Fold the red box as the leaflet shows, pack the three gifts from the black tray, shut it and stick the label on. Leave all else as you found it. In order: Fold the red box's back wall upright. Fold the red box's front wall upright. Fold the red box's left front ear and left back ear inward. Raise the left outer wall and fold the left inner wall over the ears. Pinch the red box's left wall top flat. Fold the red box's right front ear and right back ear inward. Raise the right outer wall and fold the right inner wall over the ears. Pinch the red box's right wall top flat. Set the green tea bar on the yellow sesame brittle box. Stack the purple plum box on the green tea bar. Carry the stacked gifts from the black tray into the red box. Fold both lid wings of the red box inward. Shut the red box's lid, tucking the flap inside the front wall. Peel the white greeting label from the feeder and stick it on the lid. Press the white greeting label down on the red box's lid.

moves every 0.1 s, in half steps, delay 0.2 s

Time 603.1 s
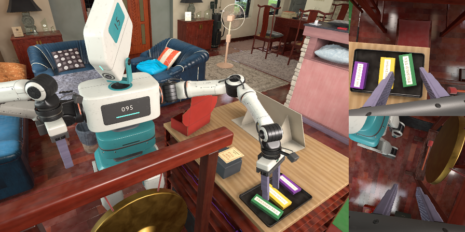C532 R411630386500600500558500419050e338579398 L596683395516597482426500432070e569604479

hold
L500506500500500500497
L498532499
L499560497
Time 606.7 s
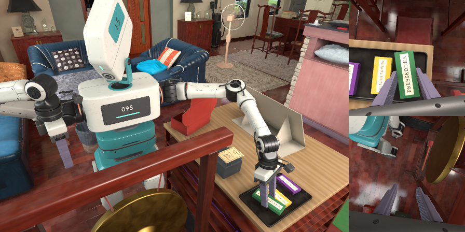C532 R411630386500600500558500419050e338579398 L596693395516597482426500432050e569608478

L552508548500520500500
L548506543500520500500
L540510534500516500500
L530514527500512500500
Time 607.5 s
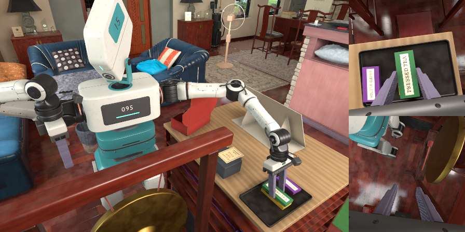C532 R411630387500600500558500419050e338579398 L611699408512597479414499449050e572613487

L500500500
hold
hold
hold
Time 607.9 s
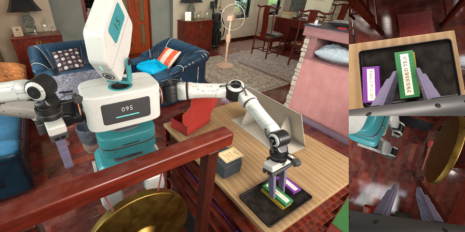C532 R411630387500600500558500419050e338579398 L612699408512597479414500449050e572613487

hold
L500496500
L505476503
L512456511500502500500
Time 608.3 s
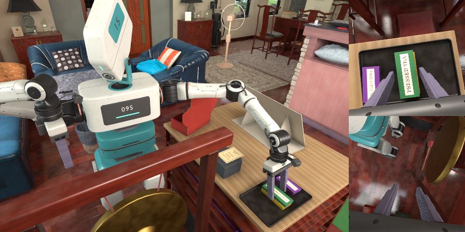C532 R411630387500600500558500419050e338579398 L612699408512597480414500449068e572613487

L523454520499502502503
L536460529499502502500
L551470542500504500500
L562476552500506500500
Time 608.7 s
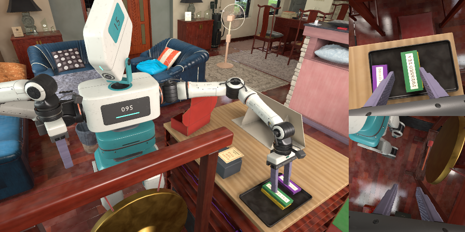C532 R410630387500600500558500419050e338579398 L617689413512597479413500450071e572611491

L567478555500506500500
L563478553501504498500
L539488531501502498500
hold
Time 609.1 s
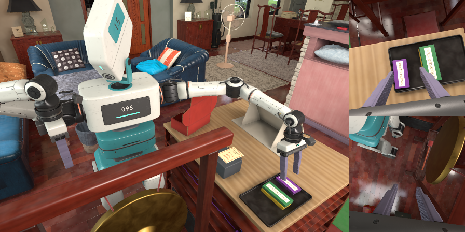C532 R411630387500600500558500419050e338579398 L632684425511597478411500454071e572611493

L500500500
hold
L500506500502500501497
L499532497507502504500
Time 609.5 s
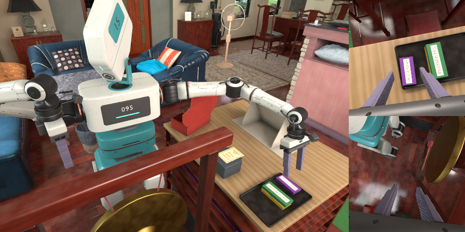C532 R410631386500600500558500419050e338579398 L632684426511597479411500454071e572611493

L498560496513502506500
L499566497512502503500
L500558500508500503497
L499548502503500502500
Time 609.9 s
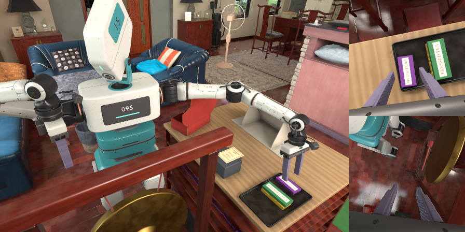C532 R411631386500600500558500419050e338579398 L632694425507599485410500456068e571616484

L500538500502500501497
L501520498
hold
L500504500500500500497
